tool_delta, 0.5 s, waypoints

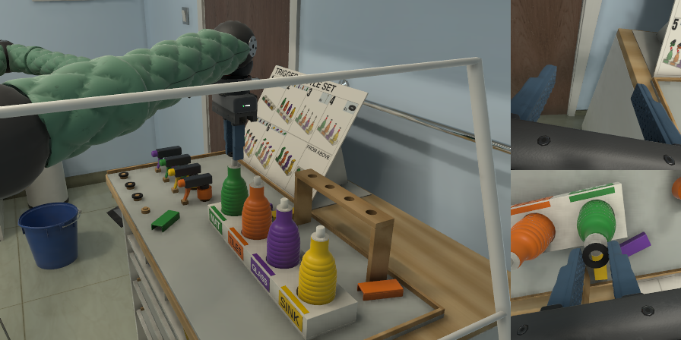R -43 317 876, 0 100 0, -46 0 89, 25. L -280 347 1449, 89 41 22, 24 0 -97, 78. Base. Camera 498, 0 38 93, 100 0 0

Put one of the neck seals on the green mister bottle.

R500500512500499500475 L500500500500500500500 B500500500
